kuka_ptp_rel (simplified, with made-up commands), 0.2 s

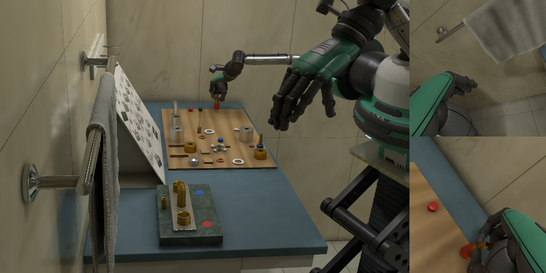R joints 116 127 -110 85 50 -59 55, 163 -806 52, -1 0 -100, 9 -100 0, 2, tips 18 34 106, 19 57 108, 7 44 65, -10 41 58, -21 41 53. L joints 99 40 -46 93 62 -108 37, 560 206 402, 0 0 -100, -100 0 0, 96, tips 15 12 123, 21 -106 124, 4 -106 125, -13 -107 122, -28 -104 102. Torso joints 212. Base. Camera 1053 780 669, -43 -81 -39, -89 45 5

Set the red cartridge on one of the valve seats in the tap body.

R: PTP_REL {A1 -0.20, A2 0.39, A3 4.74, A4 1.30, A5 0.78, A6 -4.20, A7 -2.55}
R: GRIP(0.0)
L: PTP_REL {A1 -0.45, A2 0.16, A3 -0.07, A4 0.25, A5 -0.04, A6 0.24, A7 0.10}
SET_torso({t1 2.2})
